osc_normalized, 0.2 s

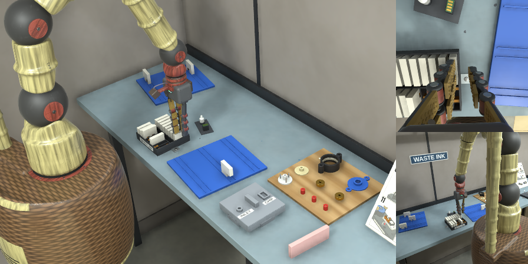R 449 -57 67, 0 2 -100, -20 -98 -2, 20. Base. Camera -620 -1279 1171, 56 60 -57, 68 -73 -9

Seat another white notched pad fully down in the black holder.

[-0.004, 0.003, 0.035, 0.000, 0.000, 0.000, 0.69, 0.000, 0.000, 0.000]
